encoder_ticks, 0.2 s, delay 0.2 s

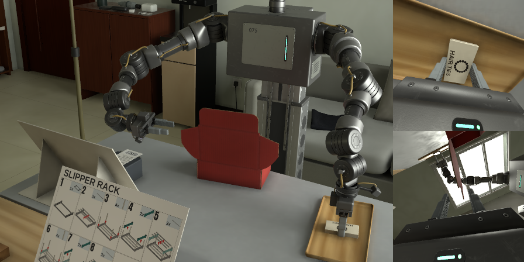R joints 63 43 -83 66 -30 73 48, 563 -205 957, -14 99 0, -98 -14 15, 45. L joints 82 29 -125 41 -57 23 30, 627 458 778, 0 0 -100, 98 17 0, 54. Torso joints 742. Base. Camera 2063 701 1684, -82 -43 -39, -47 88 1
2762,2541,1109,2794,1705,2881,2598,45,2980,2384,627,2511,1399,2312,2393,54,742,0,0,2048

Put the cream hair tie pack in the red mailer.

2761,2543,1111,2798,1705,2879,2598,45,3050,2455,679,2686,1341,2225,2442,52,742,0,0,2048
